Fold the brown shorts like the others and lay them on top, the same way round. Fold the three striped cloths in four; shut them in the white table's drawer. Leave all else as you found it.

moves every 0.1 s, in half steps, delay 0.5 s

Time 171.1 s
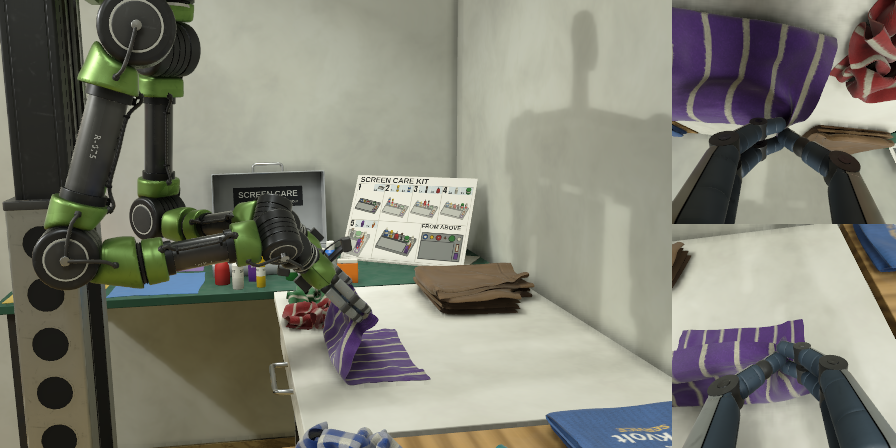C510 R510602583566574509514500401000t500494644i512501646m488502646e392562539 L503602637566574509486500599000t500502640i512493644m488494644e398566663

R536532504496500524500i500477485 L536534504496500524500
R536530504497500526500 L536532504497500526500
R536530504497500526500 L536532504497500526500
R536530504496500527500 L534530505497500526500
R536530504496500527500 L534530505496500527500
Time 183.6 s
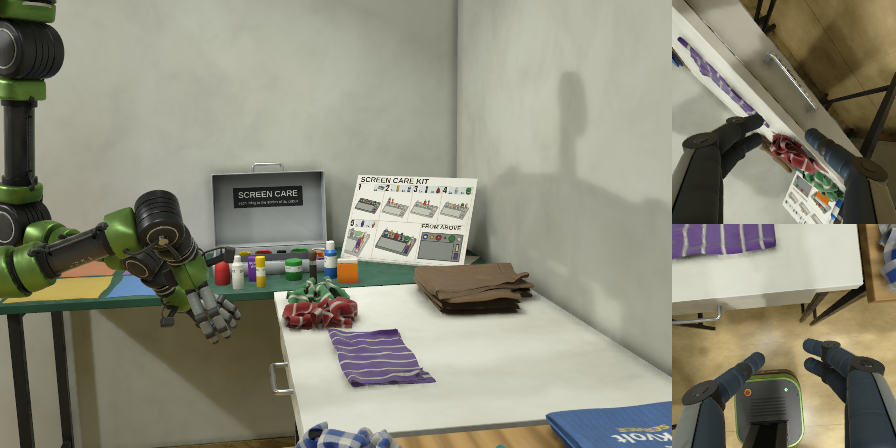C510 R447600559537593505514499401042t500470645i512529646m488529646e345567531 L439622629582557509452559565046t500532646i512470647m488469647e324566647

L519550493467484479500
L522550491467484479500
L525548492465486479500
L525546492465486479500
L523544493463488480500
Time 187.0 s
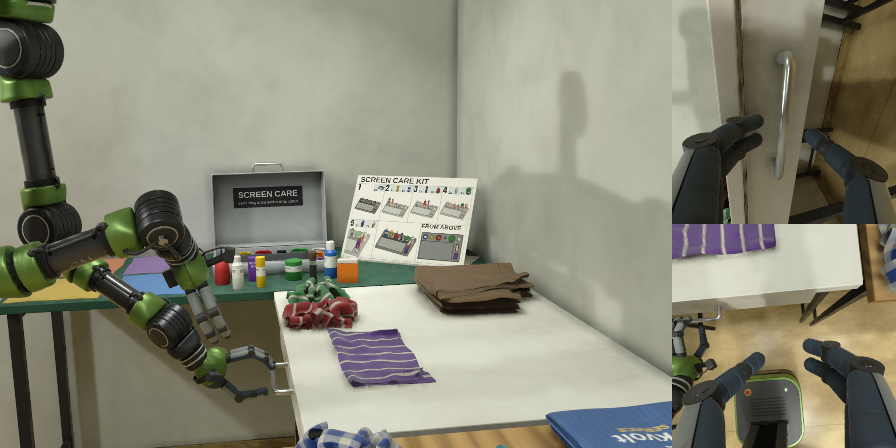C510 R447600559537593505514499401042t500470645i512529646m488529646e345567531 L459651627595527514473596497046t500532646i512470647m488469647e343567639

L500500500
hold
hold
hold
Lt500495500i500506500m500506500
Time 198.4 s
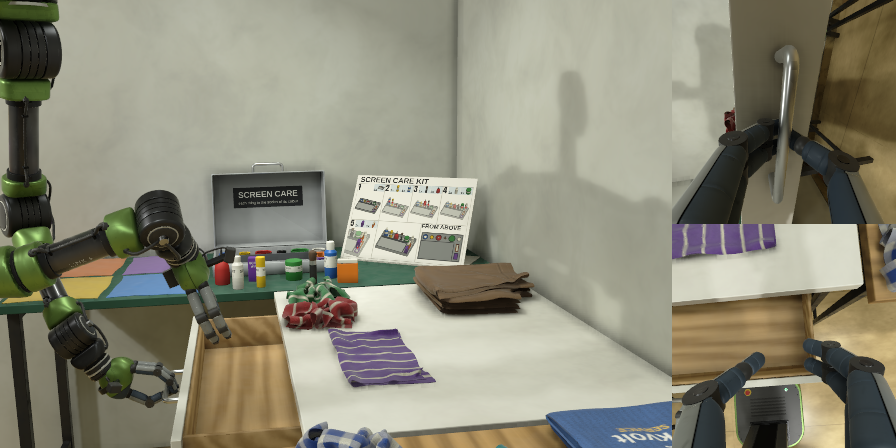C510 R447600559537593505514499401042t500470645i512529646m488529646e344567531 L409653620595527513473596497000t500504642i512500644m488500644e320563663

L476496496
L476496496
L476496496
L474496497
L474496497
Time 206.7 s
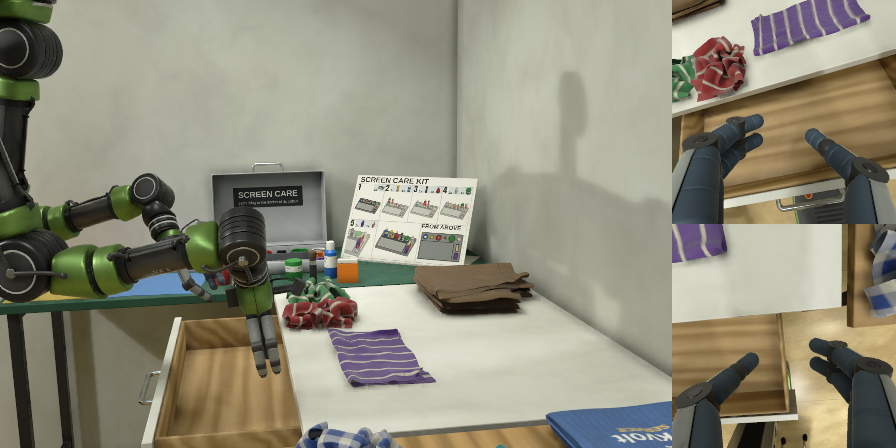C510 R470609541514599503514501401055t500464645i512535646m488536647e379563530 L434598623558581510488521403046t500532645i512470647m488470647e319565643

hold
R501500497
hold
L498498501
hold
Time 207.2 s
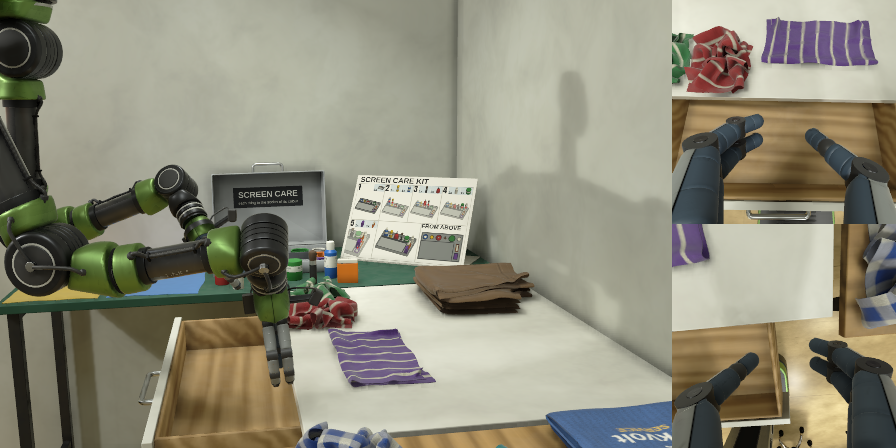C510 R476611537509600502514500401055t500464645i512535646m488536647e387561528 L447594624553584508510503401046t500532645i512470647m488470647e331567641

hold
hold
B502502500
B507509500
B514518500
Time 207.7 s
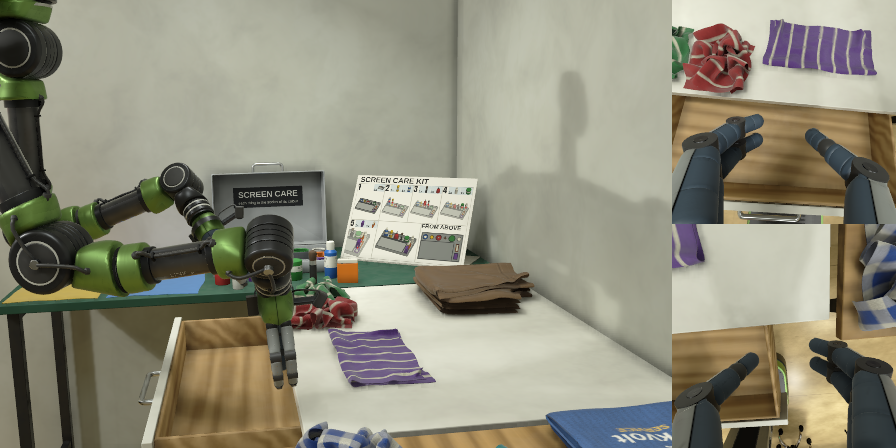C510 R477612536508600501514500401055t500464645i512535646m488536647e389560528 L449593624552585507514500401046t500532645i512470647m488470647e334567641

B521528500
B528536500
B534542501
B538547501
B540551500
B541553500
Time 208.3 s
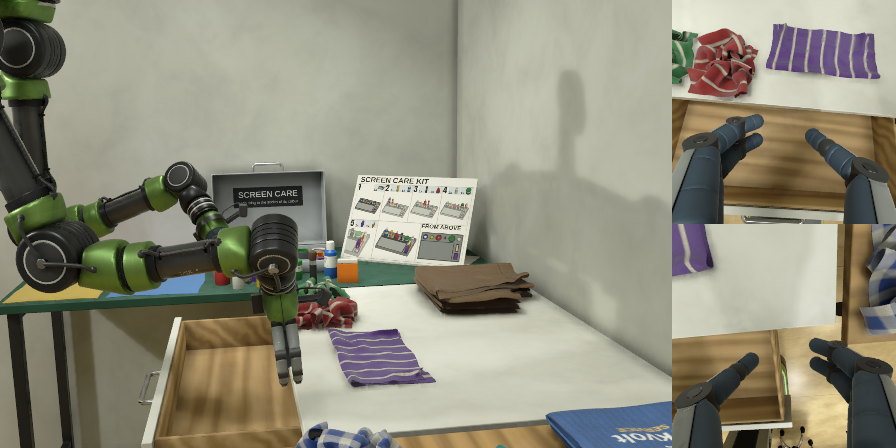C510 R479612541509600502514501401055t500464645i512535646m488536647e391560532 L451592628552585508514500401046t500532645i512470647m488470647e336567645

B542553500
B541552501
B539549500
B535545500
B531539500
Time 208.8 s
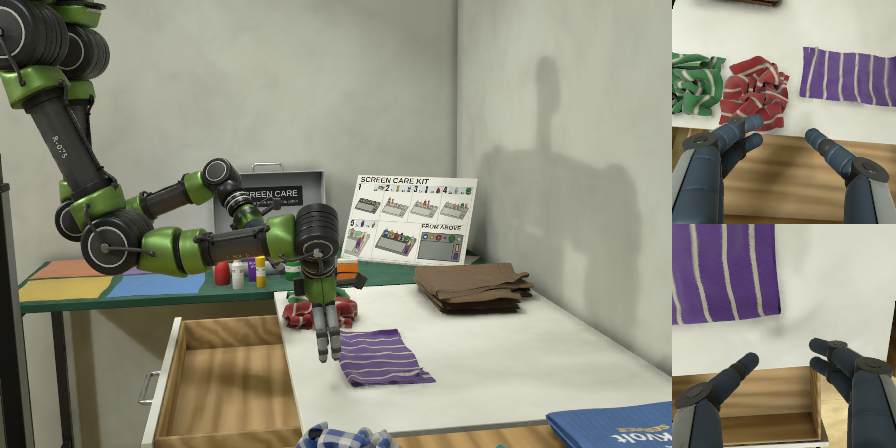C510 R496612568508600501514500401055t500464645i512535646m488536647e406560557 L468593656552585507514500401046t500532645i512470647m488470647e351567670

B525532501
B518523501
B511514500
hold
hold
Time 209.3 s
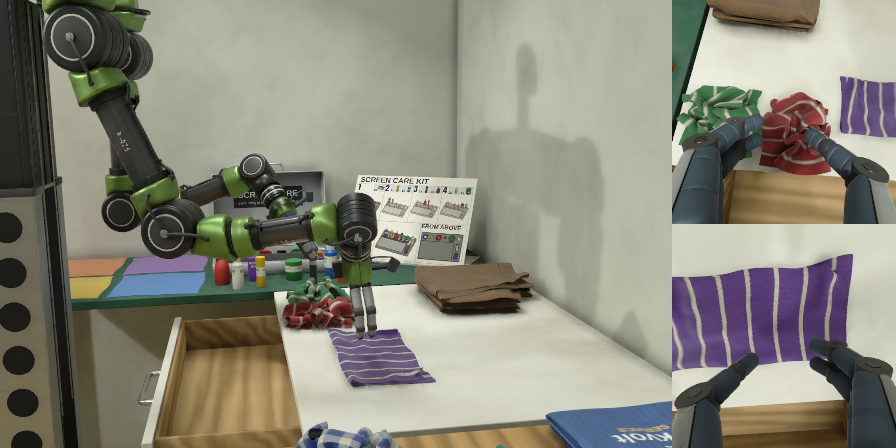C510 R511612595508600501514500401055t500464645i512535646m488536647e423560586 L483593683552585507514500401046t500532645i512470647m488470647e367567699

hold
hold
hold
hold
hold
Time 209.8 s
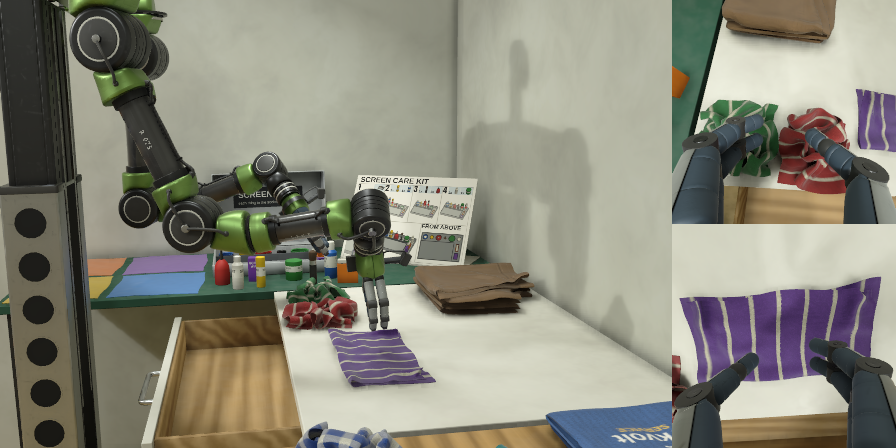C510 R518612607508600501514500401055t500464645i512535646m488536647e429560598 L490593695552585507514499401046t500532645i512470647m488470647e374567712

hold
hold
hold
hold
hold
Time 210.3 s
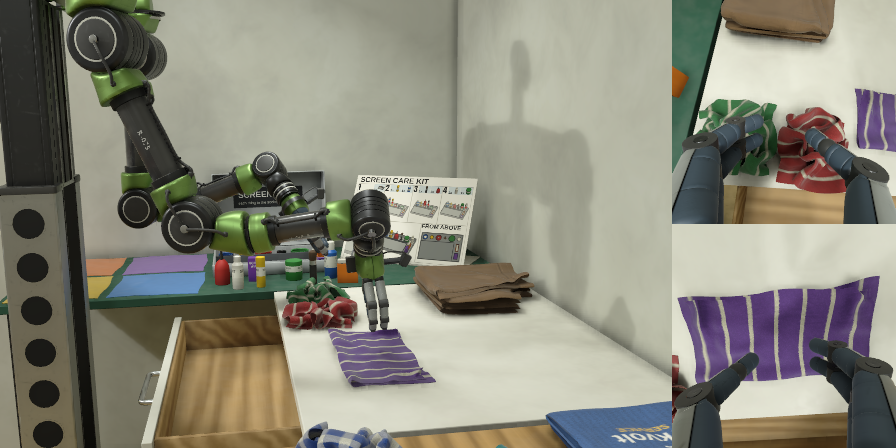C510 R518612607508600501514500401055t500464645i512535646m488536647e430560598 L490593694552585507514500401046t500532645i512470647m488470647e374567711

R499510503
R498522505499502503500
R497538508498504505500
R498548510496504506500
R498556510496506506500
R498558510496506506500
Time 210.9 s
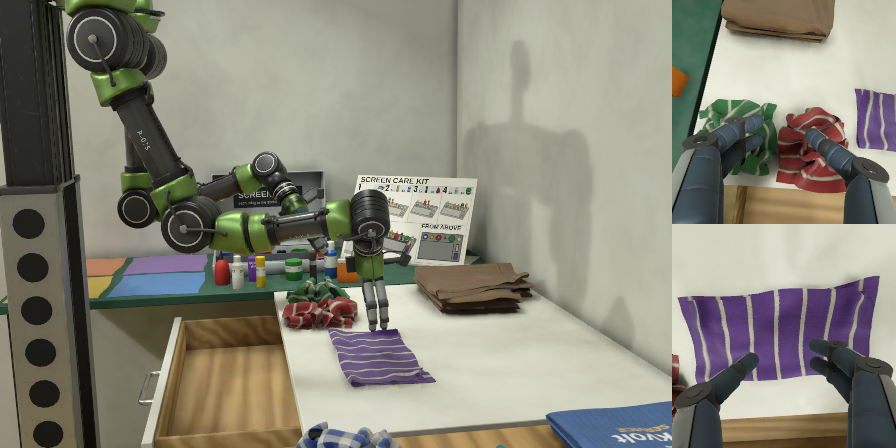C510 R518612607508600501514500401055t500464645i512535646m488536647e430560598 L489593694552585507514500401046t500532645i512470647m488470647e374567711

R496552511498504505500
R497540508
R498524505499502503500
hold
R498502501
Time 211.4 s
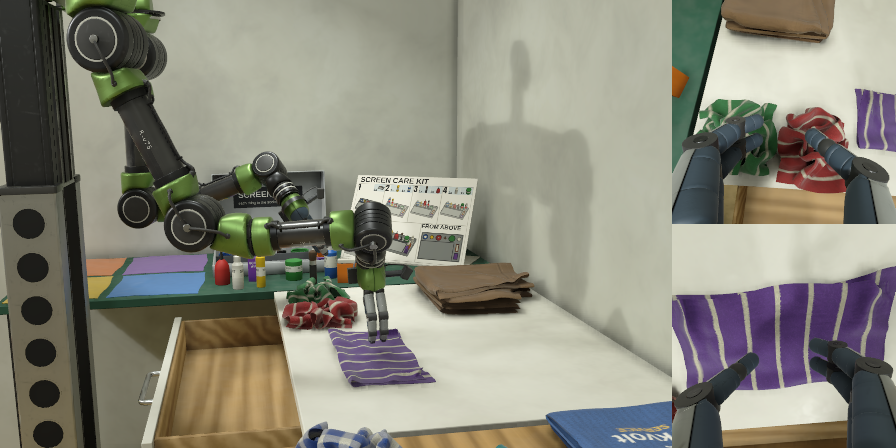C510 R518618608505600500513499401055t500464645i512535646m488536647e431559598 L489593694552585507514500401046t500532645i512470647m488470647e374567711

hold
hold
hold
hold
R500498500
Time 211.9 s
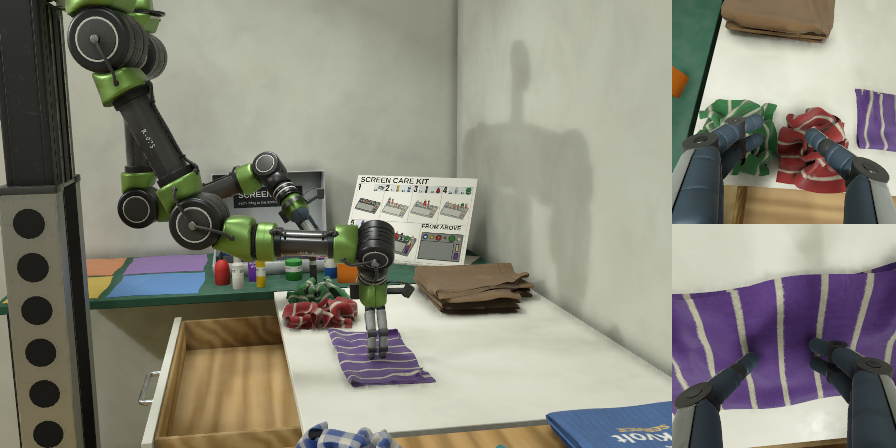C510 R517628609502600499510499400055t500464645i512535646m488536647e433558599 L490593694552585507514500401046t500532645i512470647m488470647e374567711

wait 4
R498500501
R498502501
R498504501
R498504501
R498506501
R497506499
R497506499
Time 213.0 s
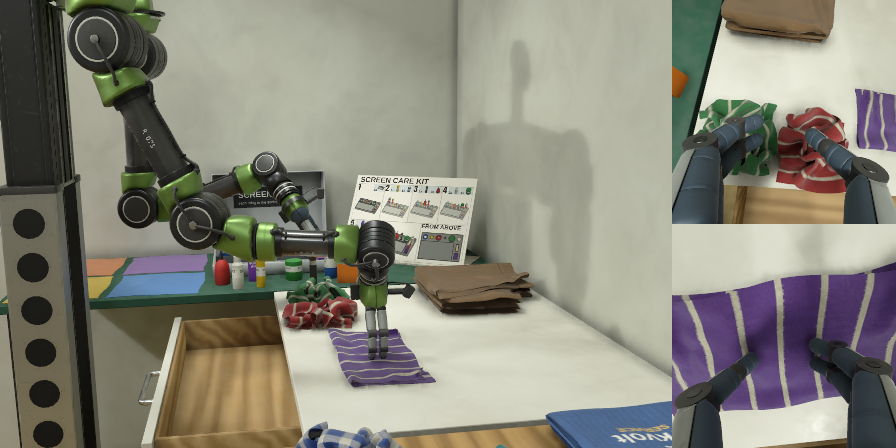C510 R518628609502600499510498400055t500464645i512535646m488536647e433558599 L490593694552585507514500401046t500532645i512470647m488470647e374567711

R497506499
hold
hold
R497504499
hold
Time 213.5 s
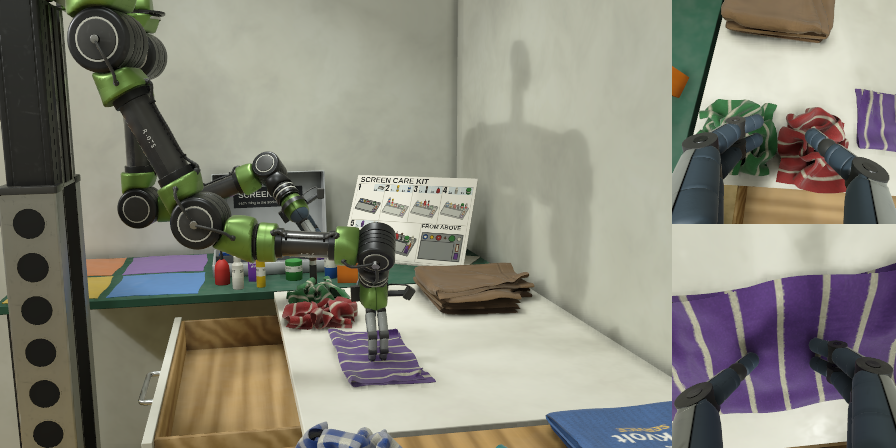C510 R518629610502600499510499400055t500464645i512535646m488536647e434558599 L489593694552585507514500401046t500532645i512470647m488470647e374567711

Rm500500499
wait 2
Rt500505500i500495500m500496500
hold
Rm500496501
Rt500505500i500495500m500496500
Ri500495500m500496500
Rt500505500i500495500m500495500
Rt500504500i500495500m500496500
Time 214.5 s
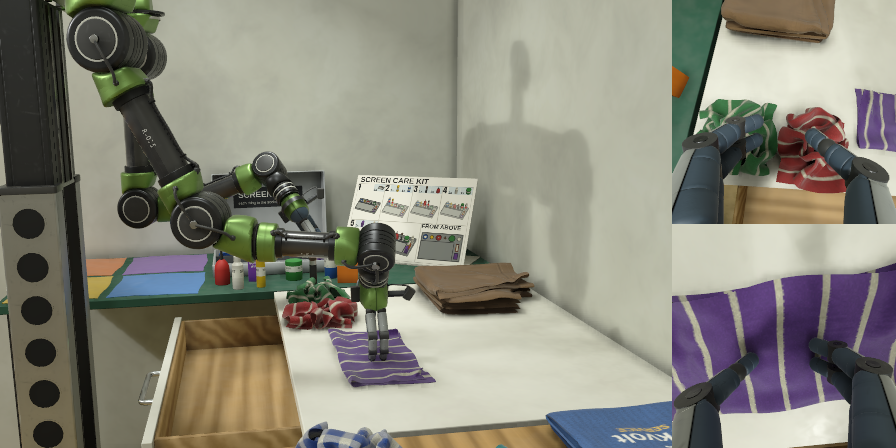C510 R518629609502600499510499400054t500464645i512535646m488535646e434558599 L489593694552585507514500401046t500532645i512470647m488470647e374567711

Rt500504500i500495500m500496500
Rt500504500i500495500m500496500
Rt500504500i500495500m500496500
Rt500504500i500495500m500496500
Rt500504500i500495500m500496500
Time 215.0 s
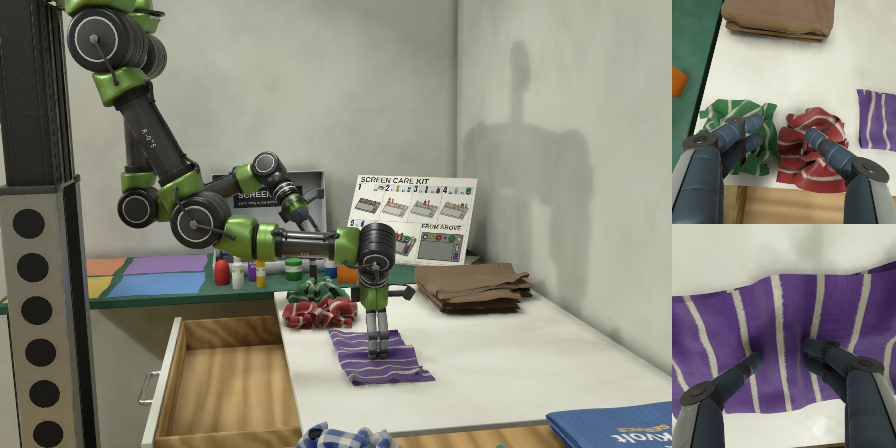C510 R518629609502600499510499400042t500469645i512528647m488529646e434558599 L489593694552585507514500401046t500532645i512470647m488470647e374567711

Rt500504500i500495500m500496500
Rt500504500i500495500m500496500
Rt500504501i500495500m500496501
Ri500495500m500496501
R496506502t500504500i500495500m500496500
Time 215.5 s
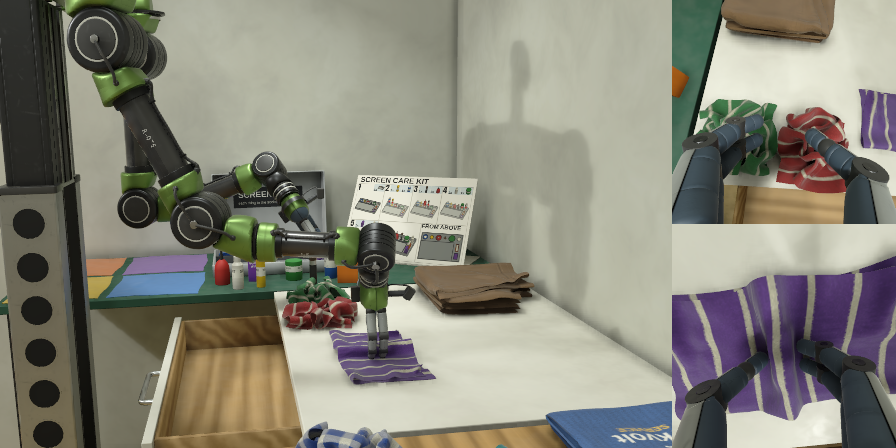C510 R518629609502600499510499400031t500474645i512522647m488523646e434558599 L489593694552585507514500401046t500532645i512470647m488470647e374567711

R496506500t500505500i500495500m500495500
Rt500505500i500495500m500495500
R497504499t500504500i500495500m500495500
Rt500504500i500495500m500495500
Rt500504500i500495500m500495500
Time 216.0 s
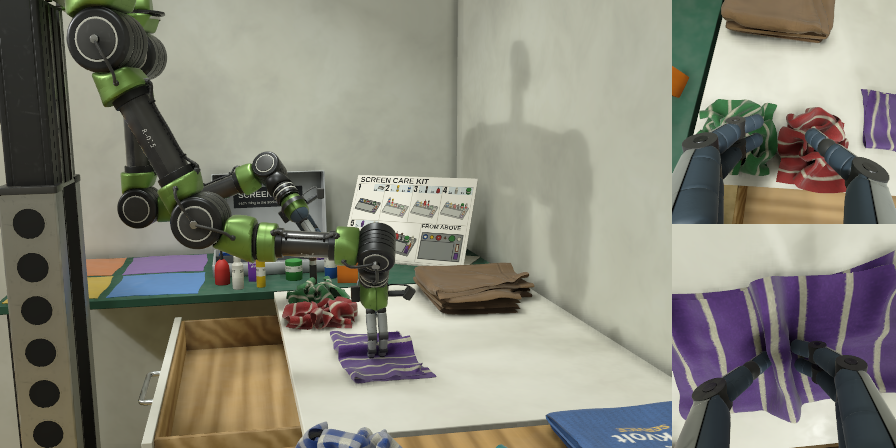C510 R518629609502600499510499400020t500480645i512515647m488518647e434558599 L489593694552585507514500401046t500532645i512470647m488470647e374567711

R496504500t500504500i500495500m500495500
Rt500504500i500495500m500495500
Rt500505500i500494499m500495500
Rt500500499i500496499m500494500
Rt500500499i500498499m500494500
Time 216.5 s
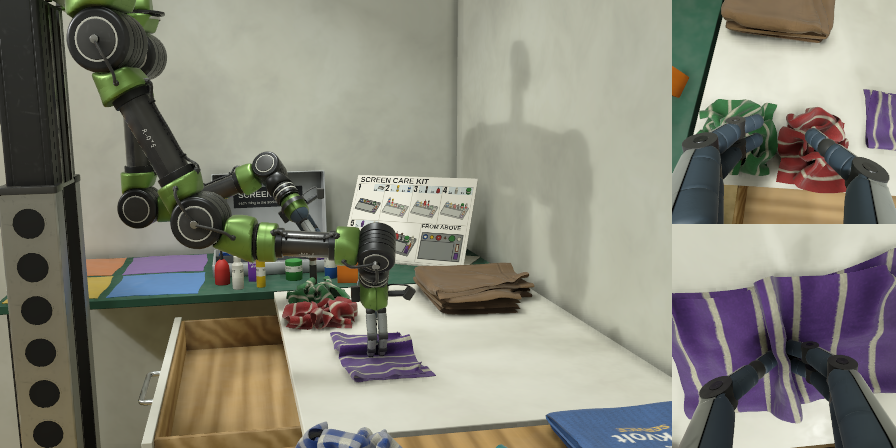C510 R518629609502600499510499400007t500486645i512508647m488511646e434558599 L489593694552585507514500401046t500532645i512470647m488470647e374567711

Rt500502499i500497499m500498499
Rt500515495i500488495m500490495
Rt500526486i500480489m500482489
Rt500533480i500473484m500475485
hold
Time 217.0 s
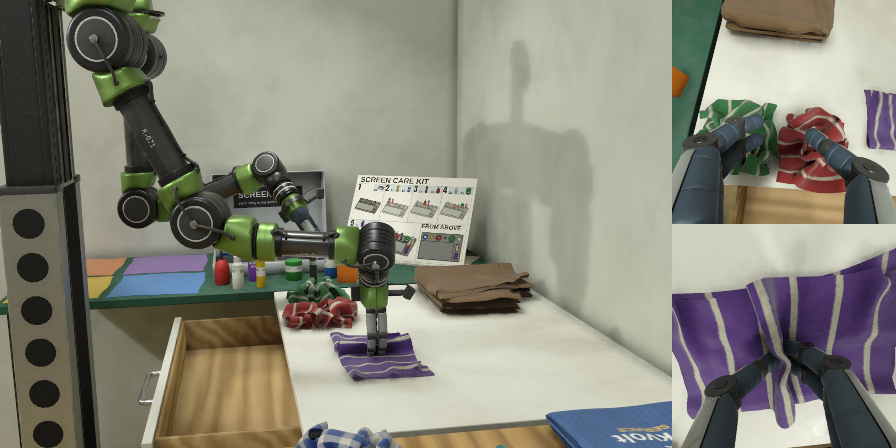C510 R518628609502600499510498400002t500488646i512506648m488507647e434558599 L489593694552585507514500401046t500532645i512470647m488470647e374567711

Rm500477486
hold
hold
hold
R496506500
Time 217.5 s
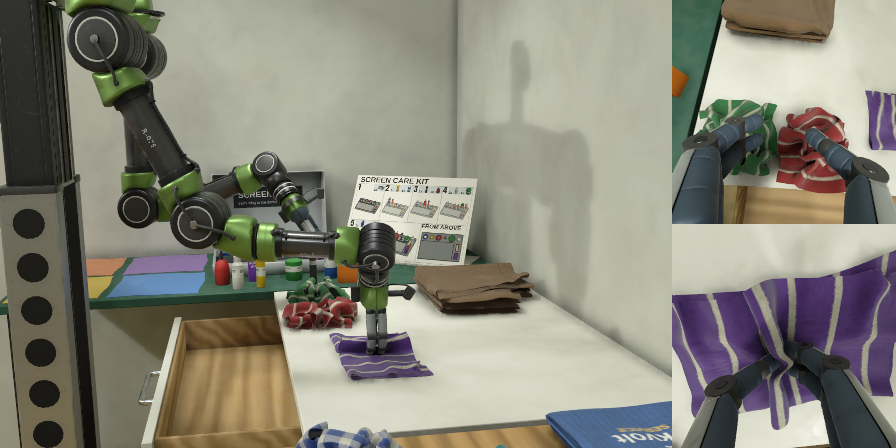C510 R518629610502600499510498400000t500491644i512504647m488503646e434558599 L489593694552585507514500401046t500532645i512470647m488470647e374567711

hold
hold
R497504499
hold
hold
R496506500
hold
hold
R496504500
hold
hold
R496506500
hold
hold
R497504499
hold
hold
R496506500
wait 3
R497490499500500500500
R496482500
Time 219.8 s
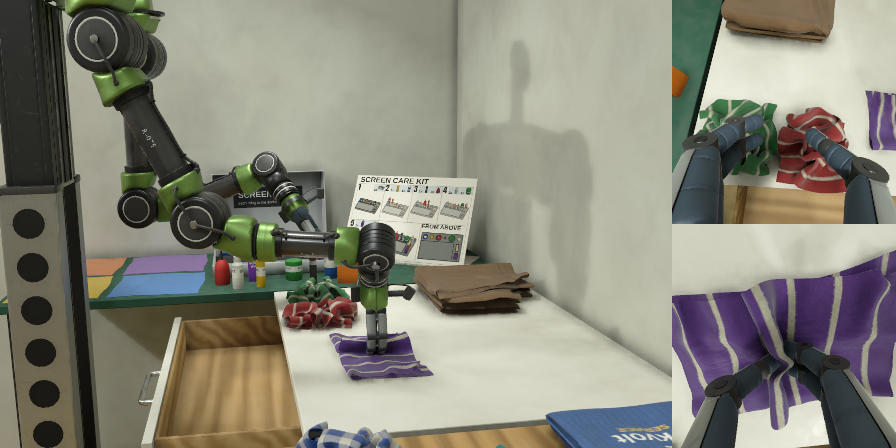C510 R518629610502600499510498400000t500491644i512504647m488503646e434558599 L489593694552585507514500401046t500532645i512470647m488470647e374567711

R496464500502500499500
R496450500503498496500
R496440500
R496438500
R496438500501500497500
R496438500503500496500
R493438499502500495500
R490438498498498492500
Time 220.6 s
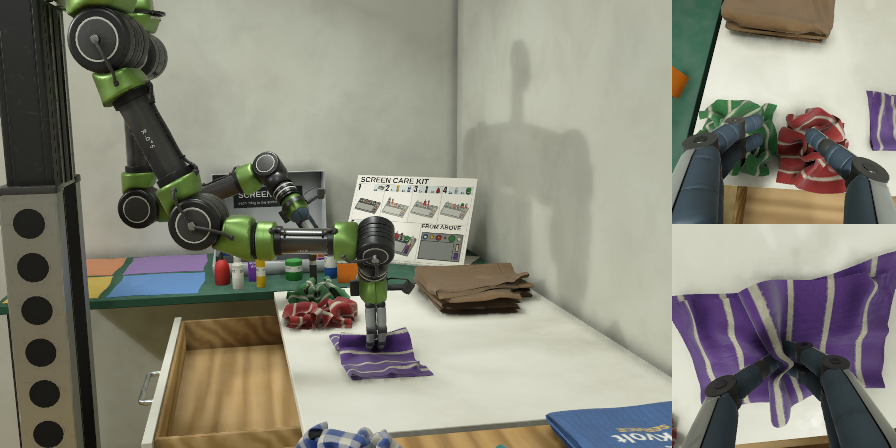C510 R518624609503600499510499400000t500491644i512504647m488503646e432559599 L490593694552585507514500401046t500532645i512470647m488470647e374567711

R487440496496498491500
R483442493495498489500
R479442490496498488500
R477444489496498488500
R478452491497498490500
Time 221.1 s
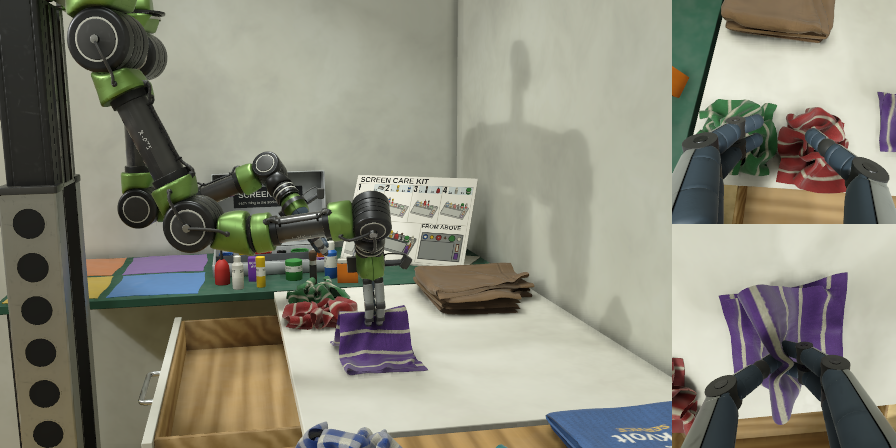C510 R517612609505600501510500401000t500491644i512504647m488503646e430560599 L490593694552585507514500401046t500532645i512470647m488470647e374567711

R480462492496500493500
R488476495497500495500
hold
hold
hold
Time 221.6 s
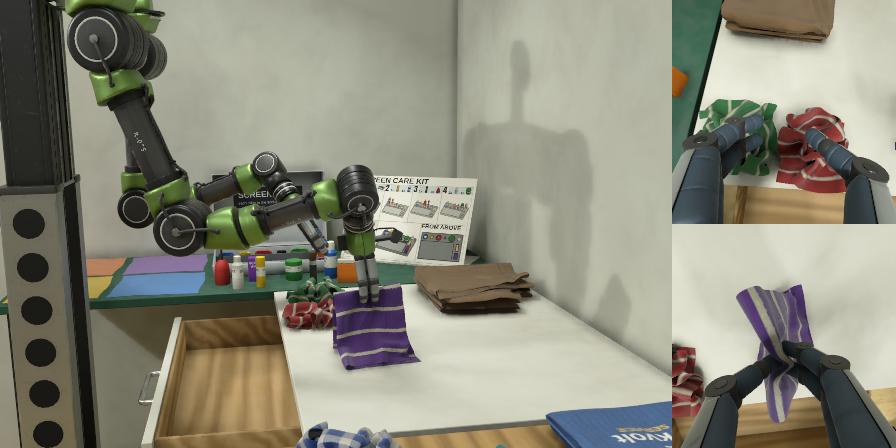C510 R514599608513599498512497401000t500491644i512504647m488503646e425562599 L489593694552585507514500401046t500532645i512470647m488470647e374567711

hold
hold
hold
hold
hold
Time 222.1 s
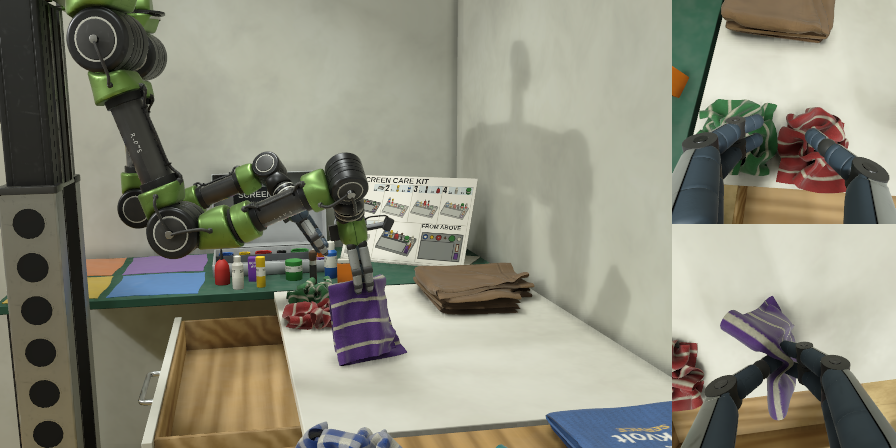C510 R512595607517598497512495401000t500491644i512504647m488503646e422563599 L489593694552585507514500401046t500532645i512470647m488470647e374567711

hold
hold
hold
hold
hold
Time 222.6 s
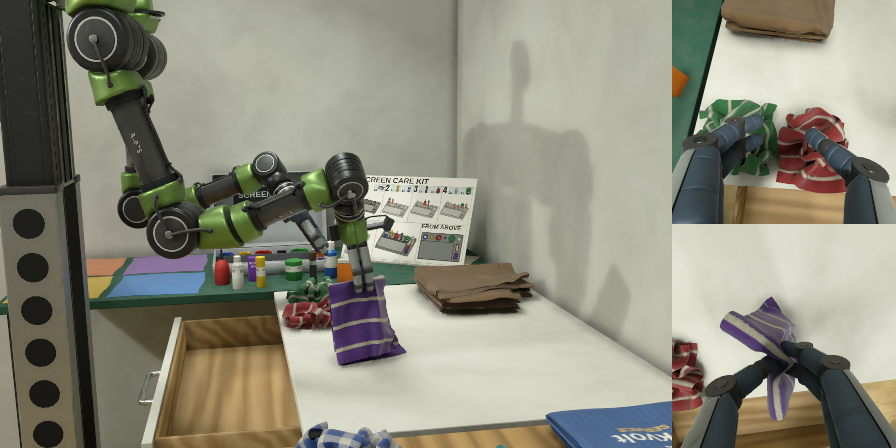C510 R512595607517598497512495401000t500491644i512504647m488503646e422563599 L490593694552585507514500401046t500532645i512470647m488470647e374567711

hold
hold
hold
hold
hold
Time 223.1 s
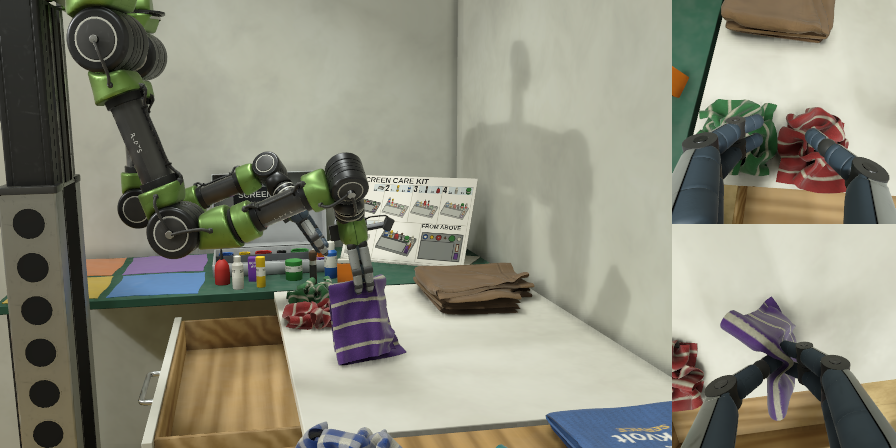C510 R512595607517598497512495401000t500491644i512504647m488503646e422563599 L490593694552585507514500401046t500532645i512470647m488470647e374567711

R478492504503502496500
R457486508504502494500
R429480515507504487500
R411478522510506484500
R396478530511506481500
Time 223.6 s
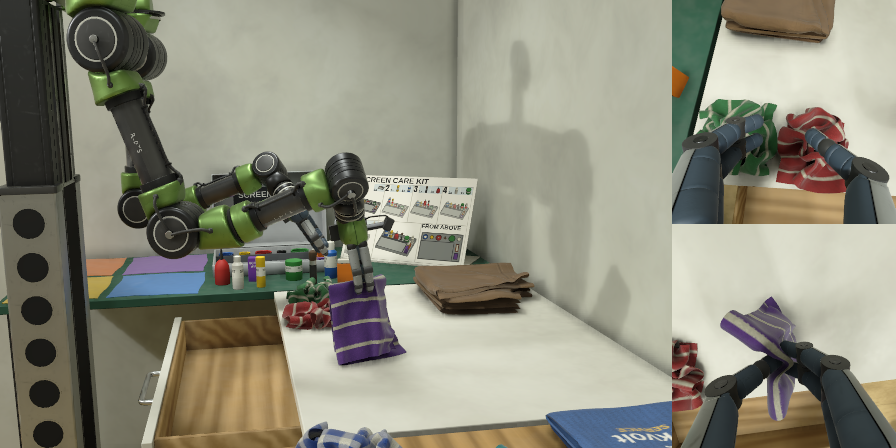C510 R512595607517598497512495401000t500491644i512504647m488503646e422563599 L490593694552585507514500401046t500532645i512470647m488470647e374567711

R393480531511506481500
R393486536513506485500
R395492537513506489500
R396498538515504495500
R396502538516502501500
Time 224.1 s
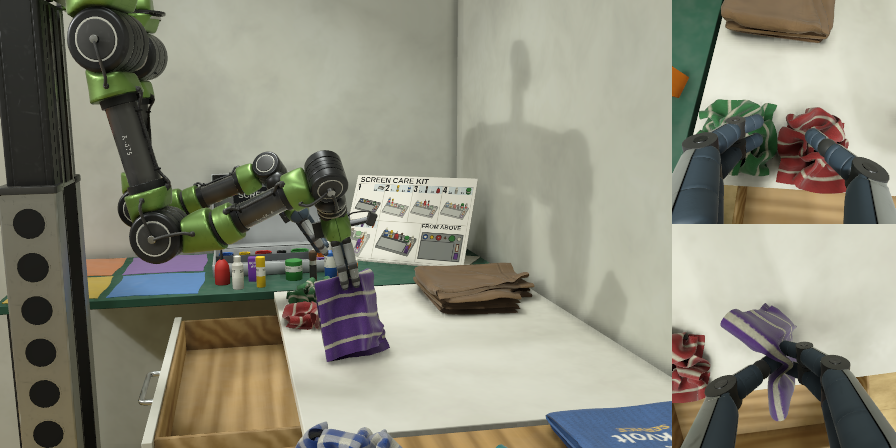C510 R503592609523597500510497401000t500491644i512504647m488503646e411566600 L490593694552585507514500401046t500532645i512470647m488470647e374567711

R397504540518502504500
R398504542516502505500
R399506548516502505500
R401506552516502505500
R406508558519502506500
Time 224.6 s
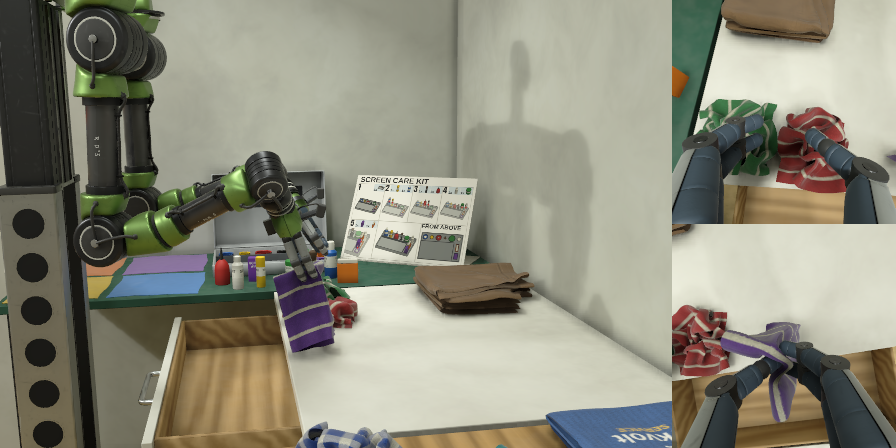C510 R482589616533594507505505400000t500491644i512504647m488503646e383567603 L489593694552585507514500401046t500532645i512470647m488470647e374567711

R413510564519502506500
R421514571516502510500
R429520578514502515500
R437528583513502516500
R443534587511502517500
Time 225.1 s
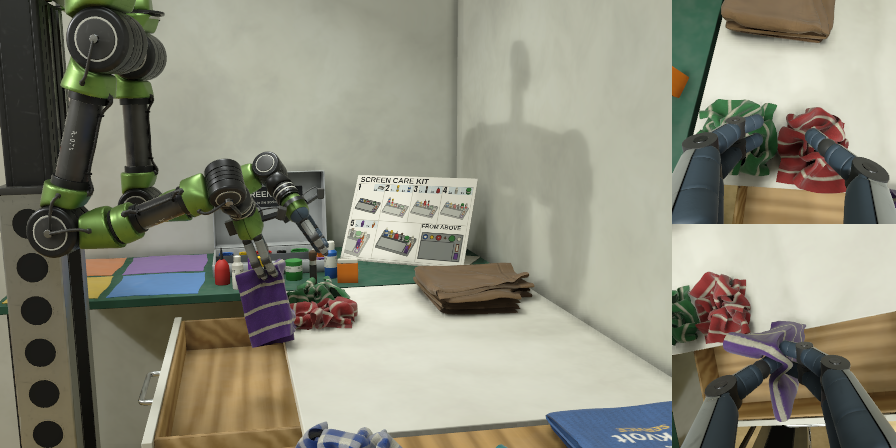C510 R463591624530594516504516401000t500491644i512504647m488503646e361561604 L490593694552585507514500401046t500532645i512470647m488470647e375567711

R450540588511502517500
R455542589511502517500
R462546590511502517500
R468550592509502518500
R475554593508502516500
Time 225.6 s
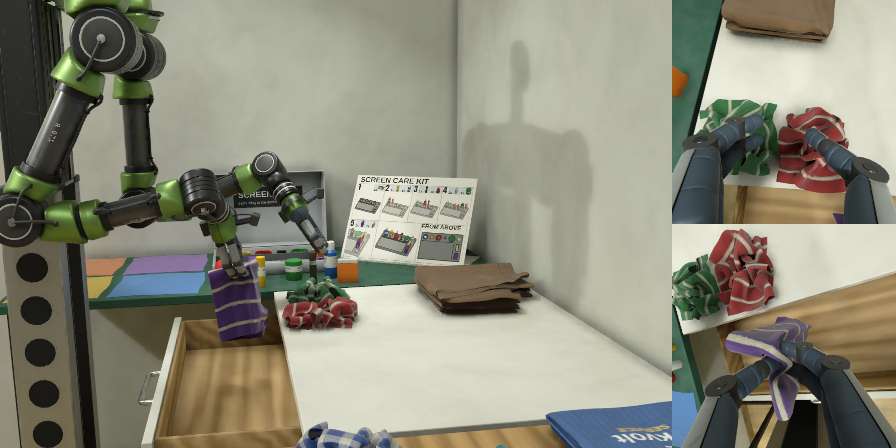C510 R446593639524594526500527404000t500491644i512504647m488503646e347555593 L489593694552585507514500401046t500532645i512470647m488470647e375567711

R481556592507502514500
R485558590506500513500
R487562587506500513500
R489556572505500511500
R491546558504500509500
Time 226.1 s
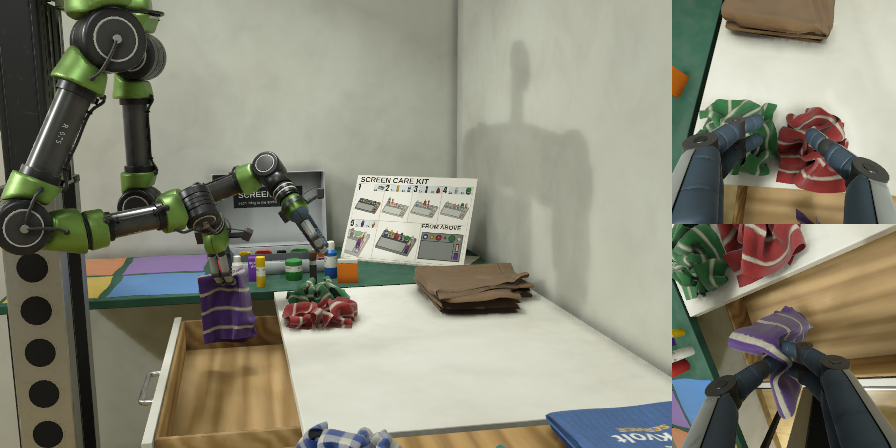C510 R435603659511594533495534406000t500491644i512504647m488503646e356556577 L489593694552585507514500401046t500532645i512470647m488470647e375567711

R493528535
hold
hold
hold
hold
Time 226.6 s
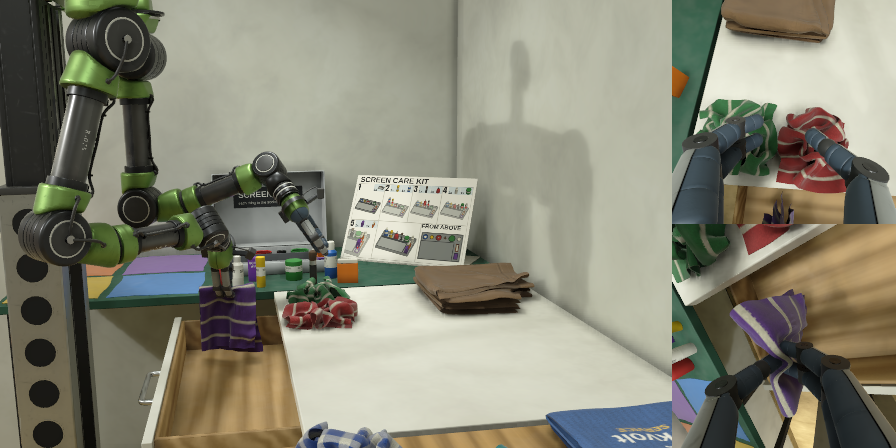C510 R432616678502593536490536407000t500491644i512504647m488503646e372561577 L489593694552585507514500401046t500532645i512470647m488470647e375567711

hold
hold
hold
hold
hold
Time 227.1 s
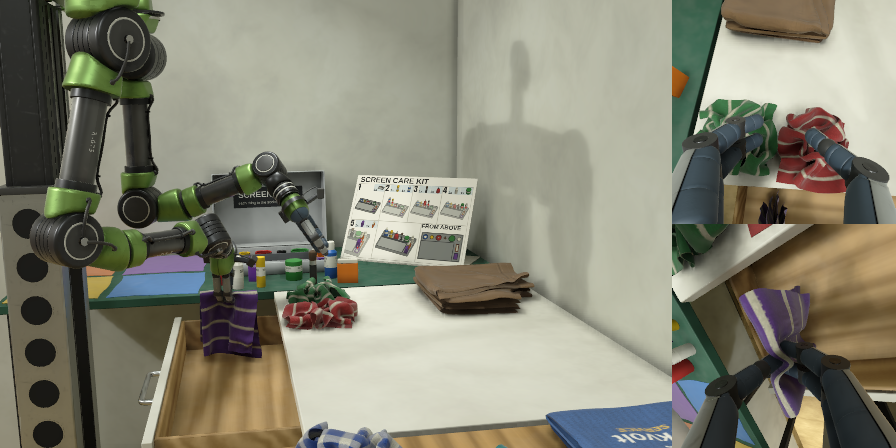C510 R431620682500593537490537408000t500491644i512504647m488503646e375562579 L489593694552585507514500401046t500532645i512470647m488470647e375567711

hold
hold
hold
hold
hold
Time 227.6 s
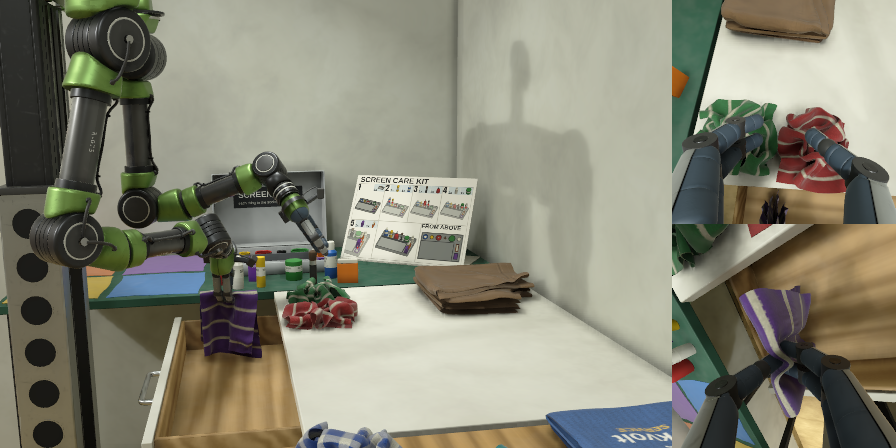C510 R431620682500593538490537408000t500491644i512504647m488503646e375562579 L489593694552585507514500401046t500532645i512470647m488470647e375567711

hold
hold
hold
hold
hold
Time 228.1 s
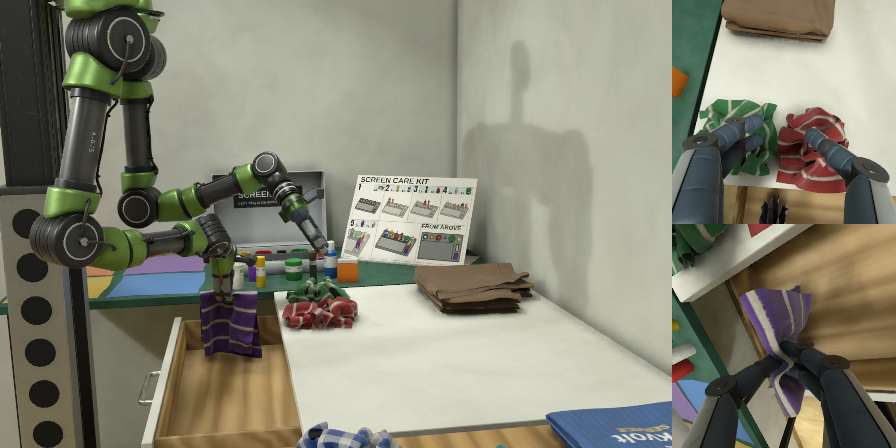C510 R431619682500593538490537408000t500491644i512504647m488503646e375562579 L489593694552585507514500401046t500532645i512470647m488470647e375567711

hold
hold
hold
hold
R497502517500496500500
R495506534500492500500
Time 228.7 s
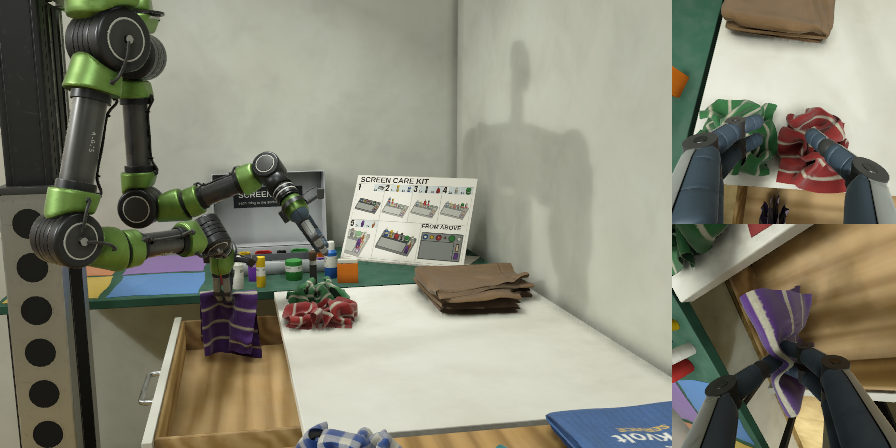C510 R431619682500593538490537408000t500491644i512504647m488503646e375562579 L489593694552585507514500401046t500532645i512470647m488470647e375567711

R494508546500490500500
R494510546501488502500
R496510524
R498512496503492501500
R502514468504494500500
R504518451507494501500
R505520444509494500500
